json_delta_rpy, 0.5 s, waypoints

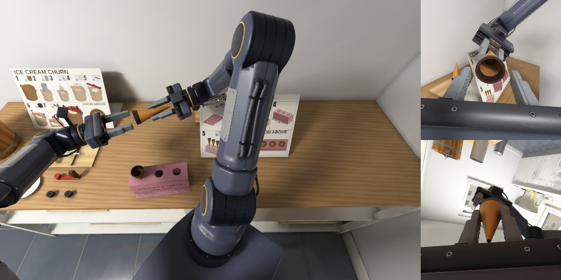R 427 -314 1127, 56 80 -19, -79 46 -40, 30. L 468 -239 1130, -50 -86 0, -86 50 11, 60. Base. Head -55 55. Camera 15 -62 1594, 33 -47 -82, -82 -57 0

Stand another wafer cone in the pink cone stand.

{"right": {"position": {"x": 8.2, "y": 15.4, "z": -0.2}, "rotation": {"roll": 0.3, "pitch": -0.3, "yaw": -0.5}, "grip": 0.26}, "left": {"position": {"x": -9.7, "y": -14.9, "z": -1.3}, "rotation": {"roll": -0.6, "pitch": -1.1, "yaw": 0.6}}, "base": {"forward": 0.0, "left": -0.1, "turn_left": 0.0}, "head": {"pan": 0.1, "tilt": 0.0}}
